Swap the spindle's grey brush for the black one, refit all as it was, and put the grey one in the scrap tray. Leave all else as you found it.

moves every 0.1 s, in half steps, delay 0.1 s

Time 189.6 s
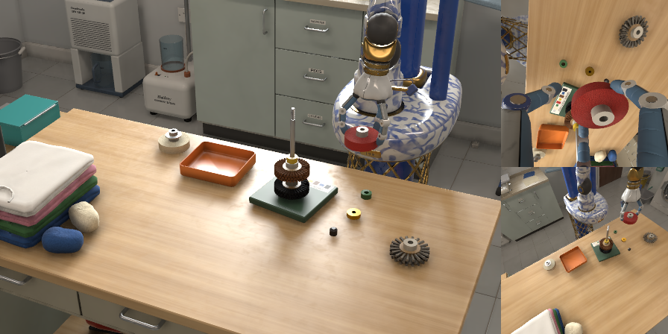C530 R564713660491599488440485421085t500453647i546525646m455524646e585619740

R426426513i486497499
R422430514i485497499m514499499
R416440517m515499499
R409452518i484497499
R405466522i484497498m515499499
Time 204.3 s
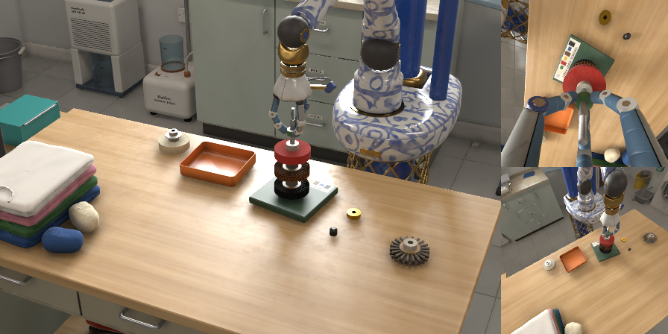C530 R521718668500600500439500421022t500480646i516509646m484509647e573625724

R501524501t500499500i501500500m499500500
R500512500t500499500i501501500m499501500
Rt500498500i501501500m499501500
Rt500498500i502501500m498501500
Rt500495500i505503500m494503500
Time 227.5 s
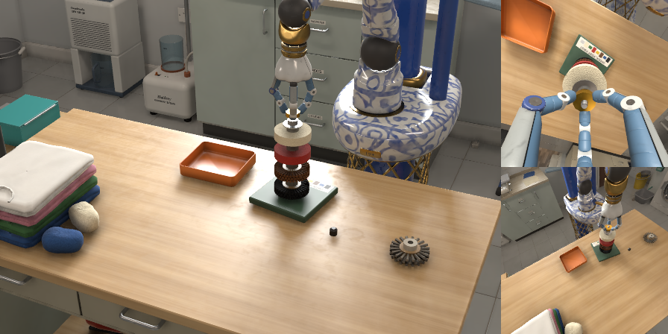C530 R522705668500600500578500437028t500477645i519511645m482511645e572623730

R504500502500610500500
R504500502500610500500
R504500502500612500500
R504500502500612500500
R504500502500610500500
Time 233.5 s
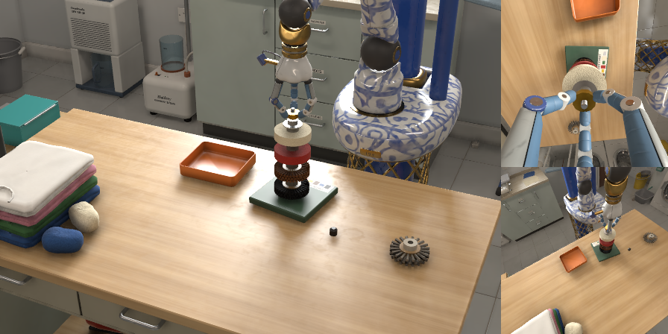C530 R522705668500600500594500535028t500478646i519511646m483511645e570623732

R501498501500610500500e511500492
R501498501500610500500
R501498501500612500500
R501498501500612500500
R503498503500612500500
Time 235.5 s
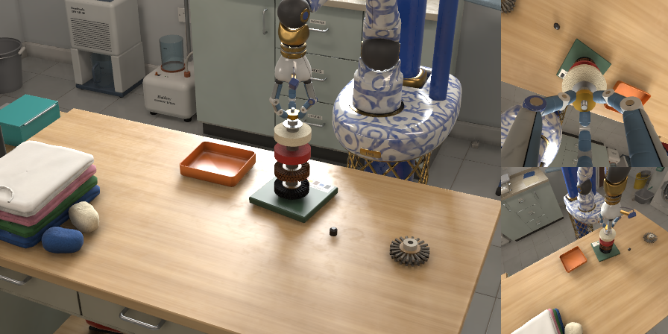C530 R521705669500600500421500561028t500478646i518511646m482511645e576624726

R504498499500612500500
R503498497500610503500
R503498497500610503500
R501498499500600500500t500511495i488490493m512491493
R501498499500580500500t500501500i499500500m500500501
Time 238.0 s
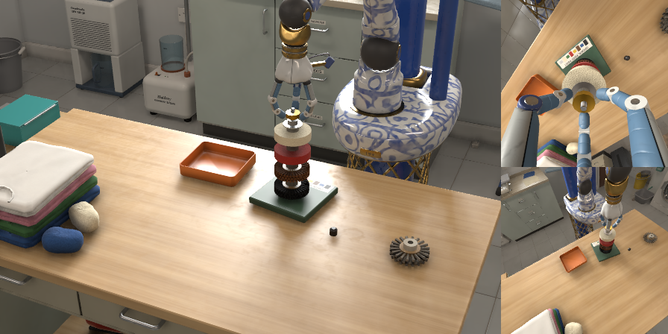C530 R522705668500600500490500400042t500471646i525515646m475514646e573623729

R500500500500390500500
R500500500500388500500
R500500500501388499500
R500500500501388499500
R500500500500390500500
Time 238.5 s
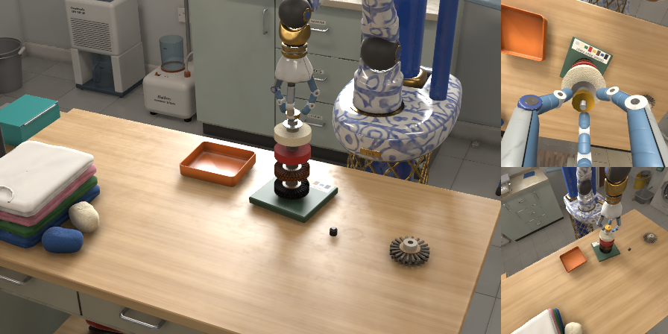C530 R522705668500600500581500441042t500471646i525515646m475514646e571623730

R501498501500390500500
R501498501500390500500
R500500500499390499500
R499500501499400499500t500505500i496497500m504498500
R499500501500420500500t500511500i491495500m509495500
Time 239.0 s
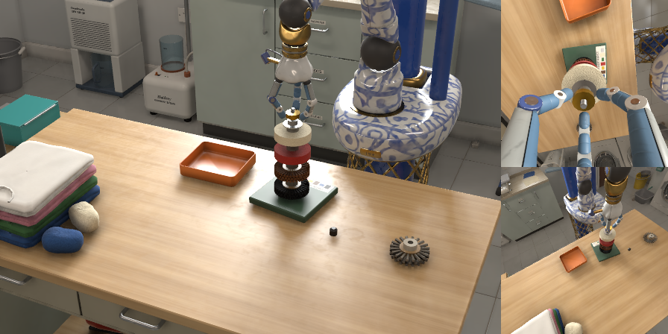C530 R522705669500600500592500539041t500471646i525515646m475514646e570623732

R500500500500448500500t500502500i498499500m502499500
R501500499500476500500t500507496i490494495m510495495
R501500499t500516492i481487488m519489489
Rt500522489i474483483m525486484
Ri475484484m523486485
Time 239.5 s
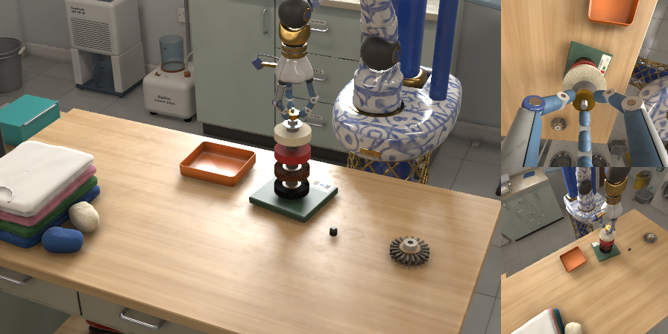C530 R522705669500600500575500566029t500476646i520512645m482511645e569623732

R500498500500514500500t500514494i483488491m514490492
R500498500500538500500i484488491
R500498500500566500500i484489491
R500498500500592500500m513490493e511500492
R500498500500608500500t500515493i482489490m514489492
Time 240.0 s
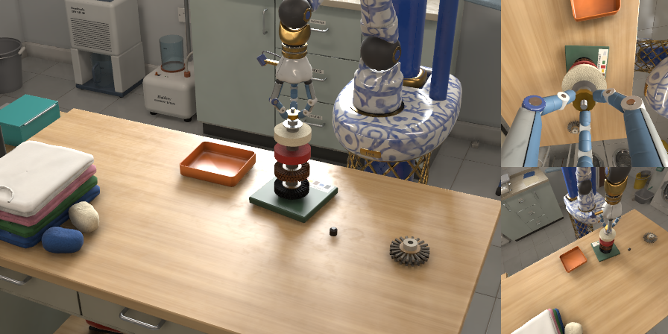C530 R522705669500600500594500535029t500476646i520511645m483511645e570623732

R500498500501610501500t500518492i479487488m517487490
R501498501501612501500t500520490i477486485m519486487
R501498501500612500500t500521489i476485484m521485486
R501498501500610500500
R500498503500612500500i477485485m521485486
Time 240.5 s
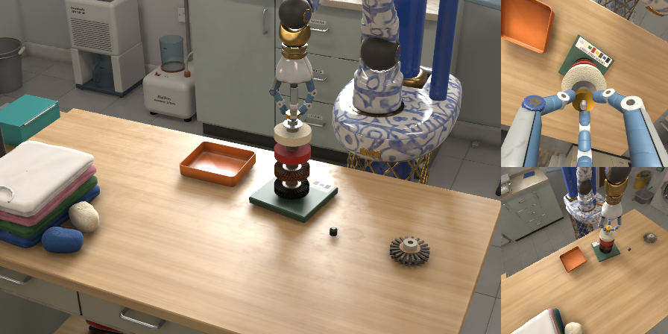C530 R522705668500600500578500437028t500477646i519511645m483510645e572623730

R501498501500612500500
R503498503500612500500
R503498503500610500500
R503498503500610500500
R504498502500612500500
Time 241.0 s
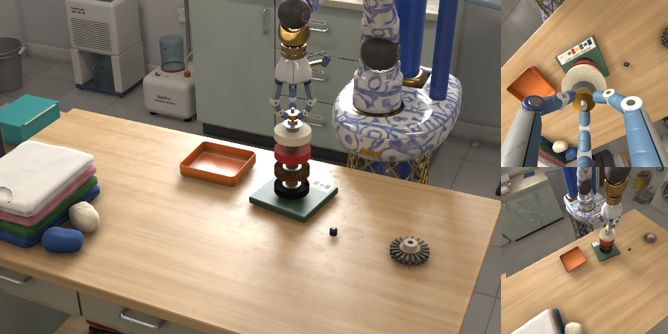C530 R521706668500600500485500401028t500477645i519512645m482511645e573623729

R504498502500610500500
R504498502500610500500i478483485m521484486
R504498502500610500500
R504498502500612500500
R506498500500612500500
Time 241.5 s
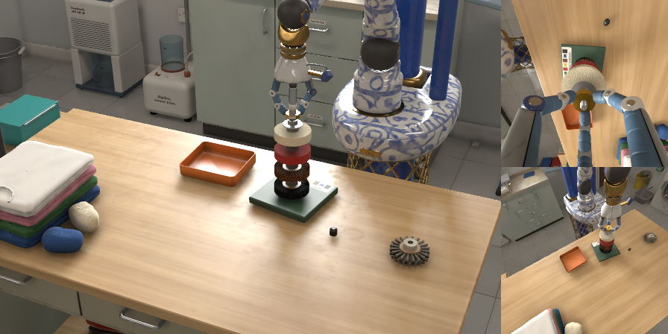C530 R521706669500600500412500453028t500477645i519512645m483511645e574623727

R506498500500610500500
R506498500500610500500
R504498499500612500500
R504498499500612500500i478482485m520483486
R504498499500612500500
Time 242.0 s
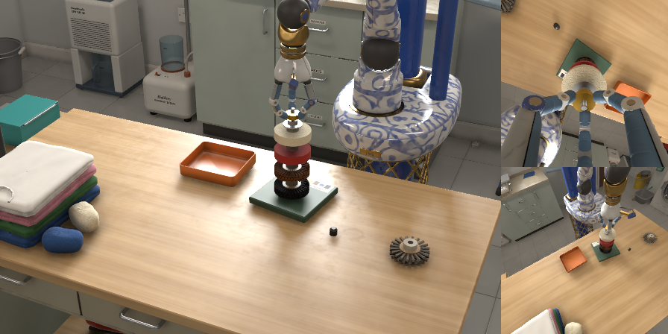C530 R521706669500600500421500562028t500477645i519512645m483511645e576624726

R504498499500610500500e516502490
R503498497501610501500
R503498497501610501500
R503498497499600501500t500511496i488491494m510491495
R503498497499580501500t500501500i499500500m501500500
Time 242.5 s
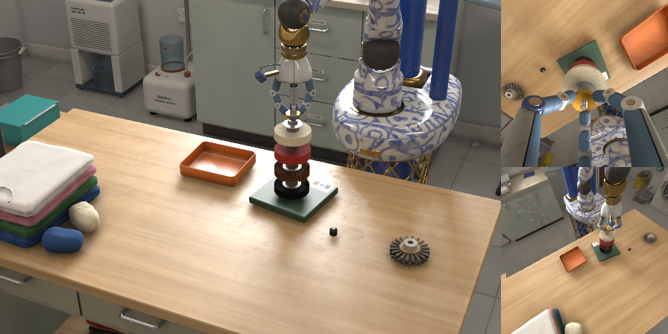C530 R522706669500600500512500599028t500477645i520511645m483511645e579624723

Rt500499500i501500500m499500500
R500498497500486500500t500499500i500501500m498500500
R500498500500438500500t500498499i500500499m498500499
R500500500500408500500
R500500500501394499500m499500500
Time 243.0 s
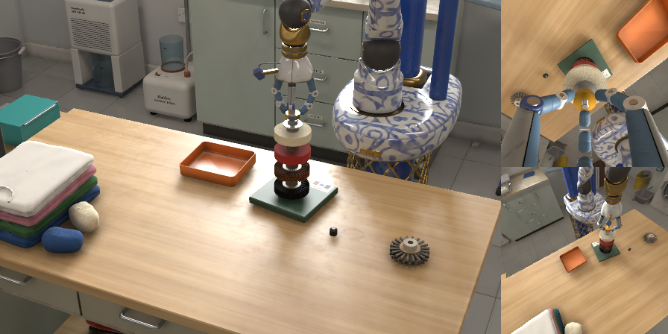C530 R522705669500600500517500599034t500474646i522514646m481512645e580624723

R500500500501390499500t500501500
R500500500499388499500
R500500500499388499500
R500500500500390500500
R500500500500390500500
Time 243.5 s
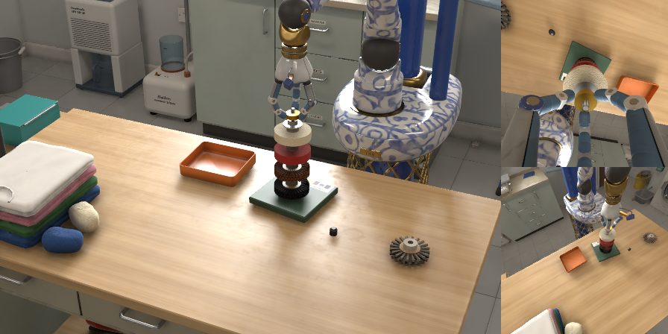C530 R522705669500600500425500566034t500475645i523513645m479512645e577624725

R500500500500388500500m502501499
R500500500501390499500
R500498500501388499500
R499498499499390499500
R501500499499388499500m503499499
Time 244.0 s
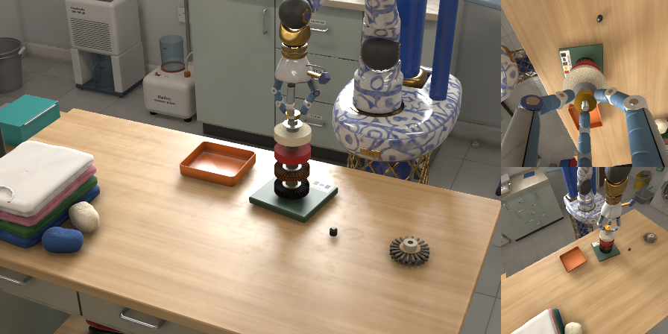C530 R522705669500600500409500458035t500475645i522513645m479513645e575623727

R501500499500388500500
R501500499501390499500m503499500
R501500499501390499500m505500499
R500500500500390500500
R501498501500388500500m504499499
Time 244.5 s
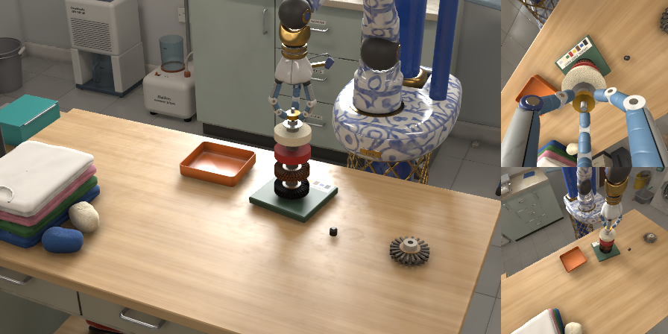C530 R522706668500600500490500401034t500475645i522512645m479513645e573623729

R501500501500388500500
R501500499501390499500m505500499
R500500500501390499500m506500498
R500500500499390499500
R501500501499390499500m503499499
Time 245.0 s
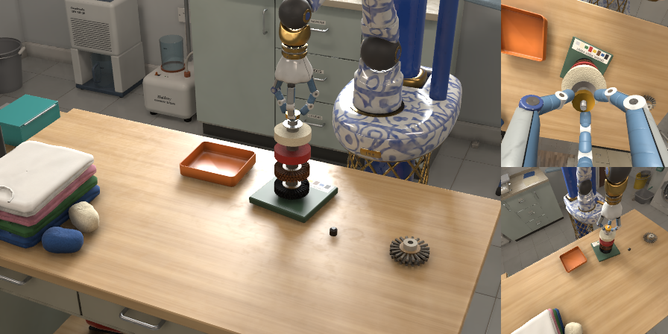C530 R522705668500600500581500441034t500474645i522512645m481513645e571623730

R501498501500390500500m503499499
R501498501500388500500
R500500500500388500500
R500500500500400500500t500498501i498499502m496500502
R500500500500422500500i493496501m496501502
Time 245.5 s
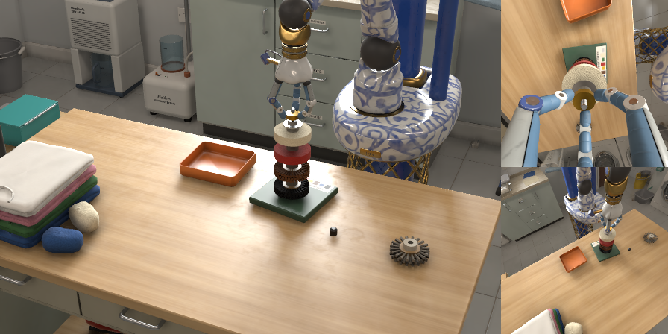C530 R522705668500600500592500539033t500474645i522512645m481512645e570623732

R499500501500448500500t500506498i492496497m507495497
R499500501500476500500t500516494i483490490m519489490
Rt500522490i476485483m526485484
Rt500517492i480486486m521488487
Rt500512495i486489491m515490492
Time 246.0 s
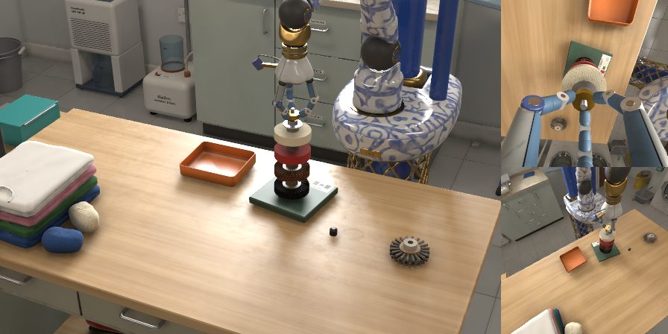C530 R522706669500600500575500566027t500476645i517513645m483511644e569623732

R499498499500514500500
R499498499500538500500
R500498500500566500500t500513494i484488490m516489491
R500498500500592500500t500516493i481487488m518487489
R500498500500606500500t500518492i478486486m520486487
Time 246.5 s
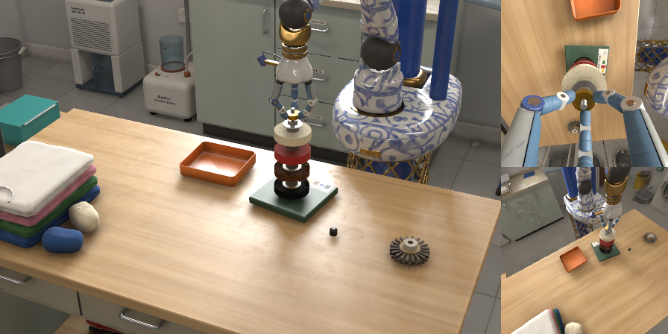C530 R522706669500600500594500535028t500476645i518512645m484511644e570623732

R499498501501610501500t500519491i477486485m522485486e510500490
R499498501501612501500
R500498503500612500500
R500498503500612500500
R500498503500612500500
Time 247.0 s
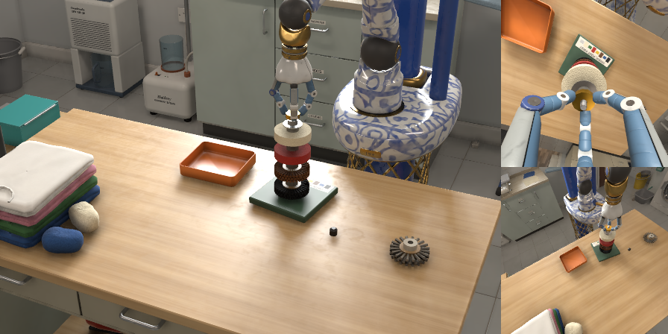C530 R522706668500600500578500437027t500476645i517512645m484511645e571623730

R501498504500612500500
R501498504500610500500
R503498503500610500500
R504498504500612500500i479485486m522484485
R506498503500612500500
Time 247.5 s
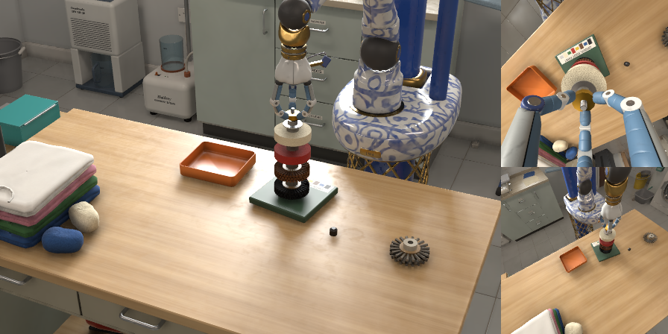C530 R521706668499600500485500401027t500477645i517512645m483511645e573623729

R506498503500610500500
R506498503500610500500
R507498502500610500500
R506498500499612499500
R506498500499612499500
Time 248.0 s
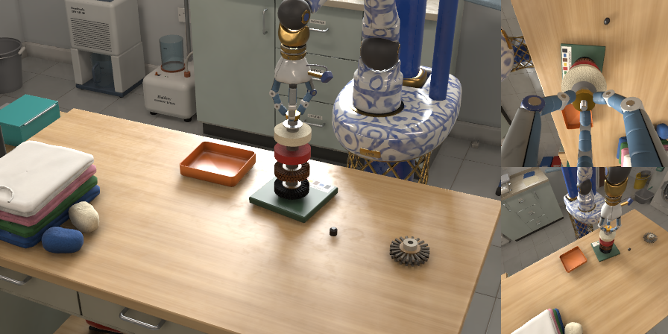C530 R521706669499600500412500453027t500477645i517512645m483511645e574623727

R506498500500612500500
R507498499500610500500e514502492
R507498499500610500500
R506498497500610500500
R506498497499612501500
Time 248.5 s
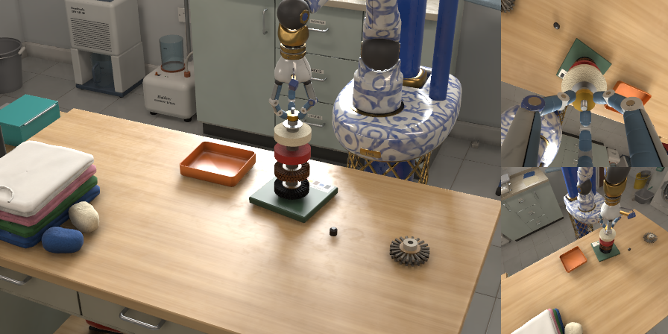C530 R521706669500600500421500561027t500477645i518512645m484511645e577624725

R504498496500612503500
R503498497500612500500
R503498497500610500500
R503498497500598500500t500510496i488492494m512491493
R502498496501580501500t500501500i499500500m500500501
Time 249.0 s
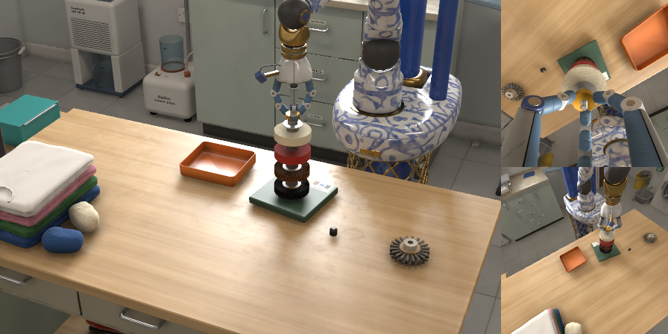C530 R522706669500600500512500599027t500477645i518512645m484511645e579624723

R500498497t500499500i500501500m499500500
R500498500500486500500t500498500i500501500m498500500
R500500500500442500500i500500499m498500499
R500500500500412500500
R501500499499398499500t500499500
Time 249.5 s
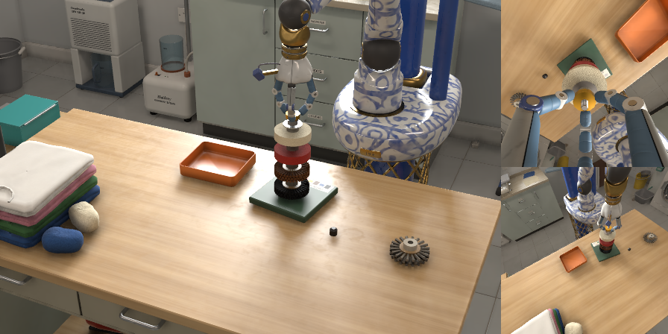C530 R522706669500600500510500600034t500474645i520515646m481513645e580624723

R500500500499394499500i500498499
R500500500500394500500t500501499
R500500500500392500500
R500500500501392499500t500501500i499498499
R500498500501394499500
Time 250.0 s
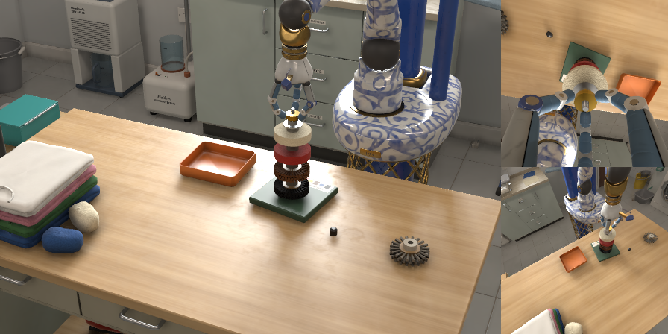C530 R522706669500600500422500562034t500475645i522514645m480513645e577624726

R500498500499394499500
R501500499499394499500i498498500m502499500
R501500499500394500500m502499500
R500500500500394500500m503499500
R500500500501394499500
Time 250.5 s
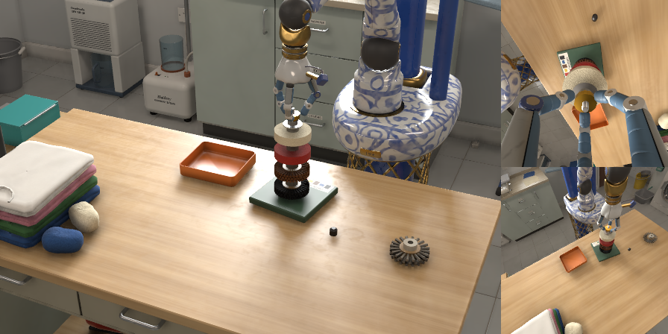C530 R522706669500600500405500468034t500475645i520513645m478513646e575623727

R501500499501394499500m505500499
R501500499500394500500
R500498500499394499500i499499500m505499498
R500500500500394497500i500501500
R501500499501394499500m506499498
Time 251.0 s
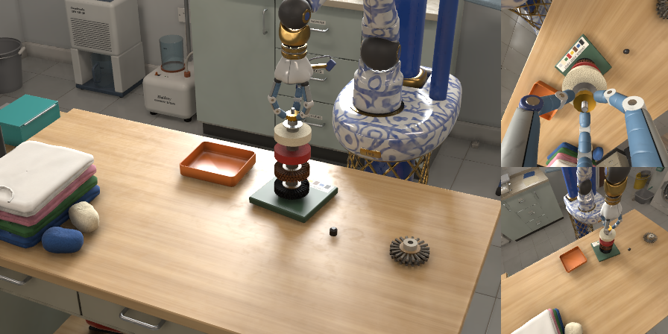C530 R522706669500600500475500403033t500475645i520513645m479513646e573623729

R503500500500392500500m506499498
R503500500500394500500
R503500500500404500500t500497502i499497502m499500501
R503500500500424500500m498501501
R501500501500450500500i498497501
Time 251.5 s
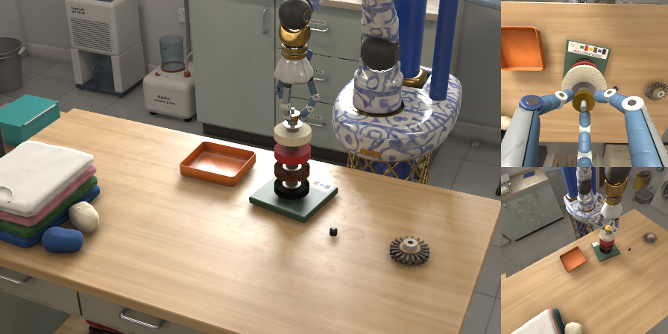C530 R522706669500600500564500423035t500473646i520513646m479513646e571623730

R500500500500478500500t500499500i495497500
Rt500510497i489494495m510494496
Rt500519492i479488487m521487489
R497498500500500500500t500524489i472484480m528484483
Rt500519491i476485484m523486486
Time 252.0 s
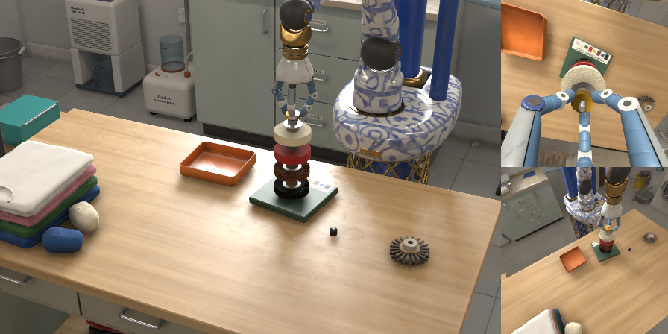C530 R522706669500600500575500434028t500476646i516510646m482512645e571623730

Rt500520490i475484482m523485485
R499498501500514500500t500521490i474483481m524484484
R499498501500538500500
R499498501500564500500
R499498501500588500500
R499498501500602500500
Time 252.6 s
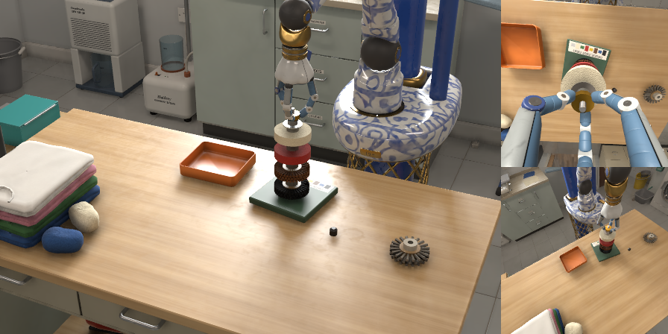C530 R522706668500600500556500417027t500476646i516510646m482512645e571623730

R500498503500608500500e511500492
R500498503500608500500
R500498503501608501500
R501498504501608501500
R501498504500608500500
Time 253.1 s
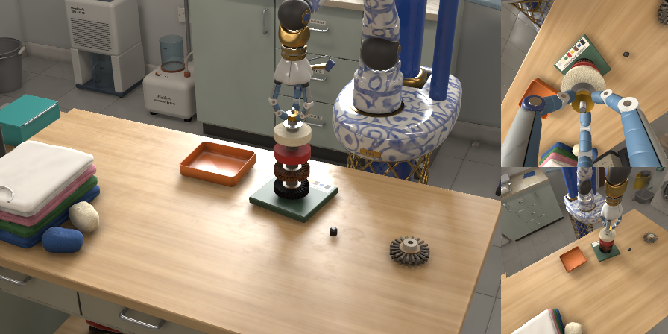C530 R522706668500600500472500404027t500477645i516510646m482512645e573623728

R501498504500598500500
R504498504500578500500
R504498504500564500500
R504498504500560500500
R506498503500560500500
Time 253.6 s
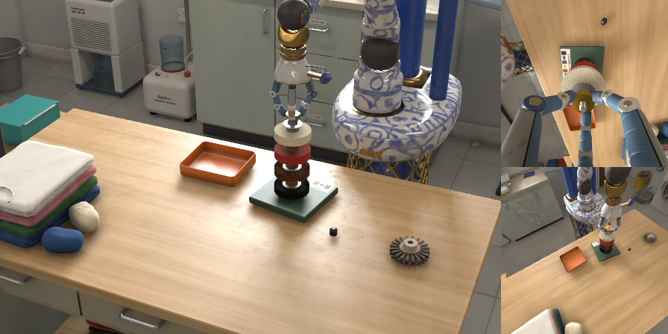C530 R521706668500600500407500463027t500477645i517511646m483513645e575623727

R506498503500560500500i473483481m523482484
R506498503500560500500
R506498503500558500500
R506498503500558500500
R507498502501560499500
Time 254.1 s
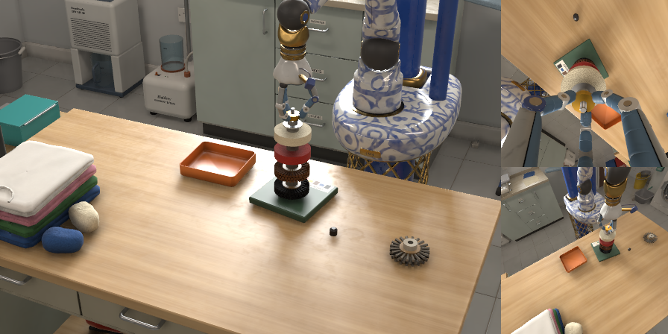C530 R521706668500600499401500512027t500477645i517511646m483513645e576624726

R507498502501560499500
R507498502501558501500
R507496502501558501500
R506496500500558500500
R506498500500560500500
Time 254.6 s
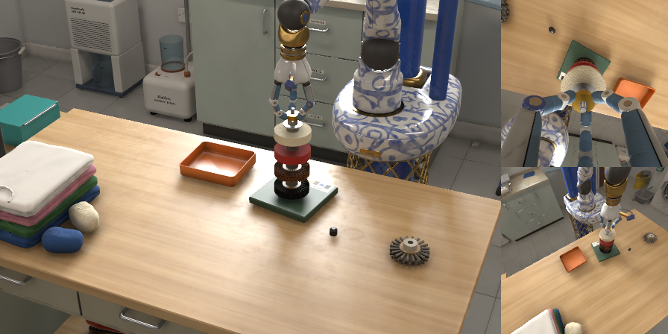C530 R521706669500600500424500565027t500477645i517511646m483513645e577624725

R506498500500560500500m523481484
R507496499500560500500
R507496499500558500500
R507496499500558500500
R506496497500558500500
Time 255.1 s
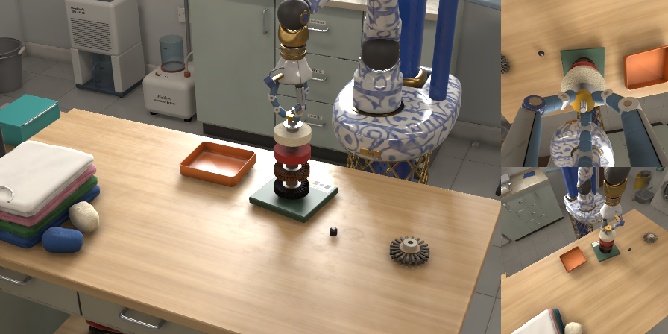C530 R521706669500600500469500595027t500477645i517511646m483513645e578624724

R506496497500560500500
R506496497500560500500
R506496497500560500500
R506496497500558500500e513504490
R503496497500546500500
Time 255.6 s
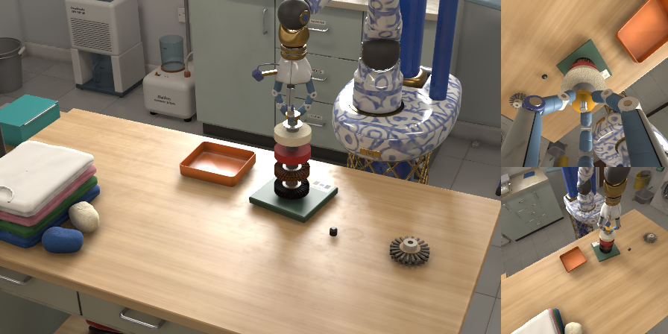C530 R522706669500600500523500597027t500477646i517510646m483513645e579624723

R503496497500524500500t501520490i472485481m522480484
hold
hold
R500500500
hold
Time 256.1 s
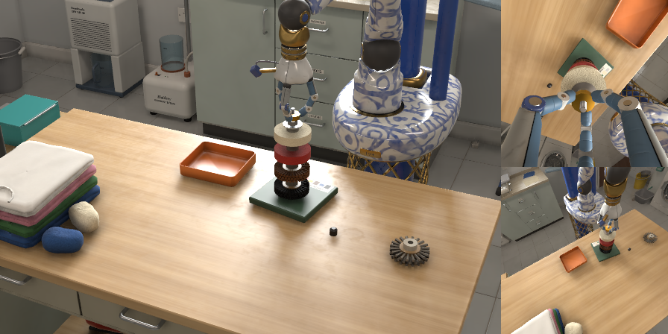C530 R522706669500600500543500590027t500477646i518510646m484513645e581625722

hold
hold
R500500500
hold
hold
Rt501521490i472486482m521480484
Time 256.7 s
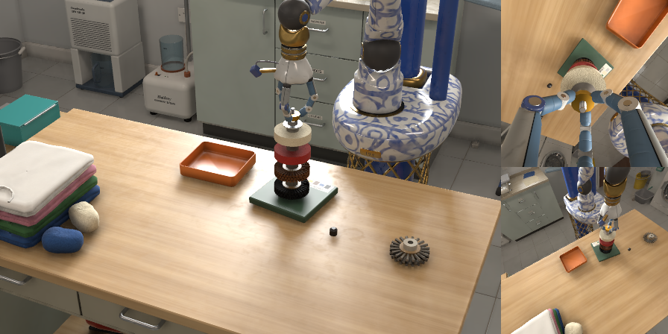C530 R522706669500600500543500590027t500476646i517510646m483512645e581625722

Rt501520490i474487483m522483485
Rt500510496i487493493m511491494
Rt500499500i500499500m501500500
Ri501500500m500501500
Rt500499500i501500500m499501500
Rt500498500i501501500m499501500
Rt500497500i502501500m498501500
